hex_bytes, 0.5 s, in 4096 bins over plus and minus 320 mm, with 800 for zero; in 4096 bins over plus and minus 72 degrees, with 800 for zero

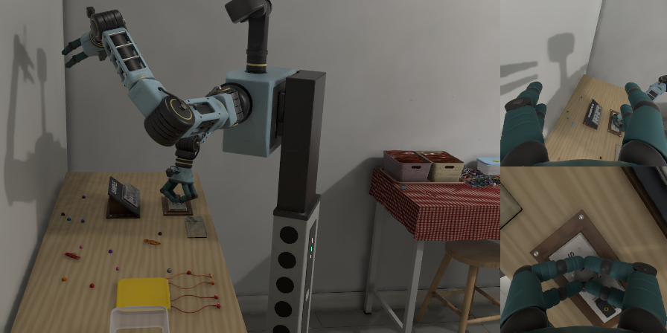R -210 751 2003, -12 97 -23, -89 0 46, 0, tips 19 -6 108, 19 7 108, -19 9 108, -19 -10 108. L -430 221 1740, -39 44 81, 86 -14 49, 112, tips 19 66 131, 19 -66 131, -19 -66 131, -19 66 131. Base. Camera 765, 2 29 96, 100 -6 0

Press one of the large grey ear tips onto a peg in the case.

8298117037FE80482CCFD8007B080D80085380E8008458058007B78086FC7C19048A57387C255E80076E7F580088D80380088D803800773803800800800
